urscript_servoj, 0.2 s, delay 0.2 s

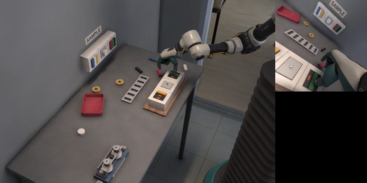R joints -3 34 109 6 -81 55, 407 -443 81, -1 2 -100, 70 -71 -2, 41, tips 16 9 124, 15 86 126, 7 44 74, -10 40 66, -22 39 59. Torso joints 440. Base. Camera 919 647 1042, -23 -70 -68, -95 31 0
servoj([-0.0587, 0.5996, 1.9033, 0.1071, -1.4212, 0.9641])
rq_move(146)
set_thumb([0.016, 0.009, 0.124])
set_index([0.015, 0.086, 0.126])
set_middle([0.007, 0.044, 0.074])
set_ring([-0.010, 0.040, 0.066])
set_little([-0.022, 0.039, 0.059])
set_torso([0.440])
set_base([0.000, 0.000, 0.0000])

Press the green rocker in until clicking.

servoj([-0.0243, 0.5778, 1.9058, 0.0247, -1.5138, 1.0593])
rq_move(136)
set_thumb([0.014, 0.006, 0.125])
set_index([0.015, 0.087, 0.126])
set_little([-0.021, 0.039, 0.059])
set_base([0.000, 0.000, -0.0001])
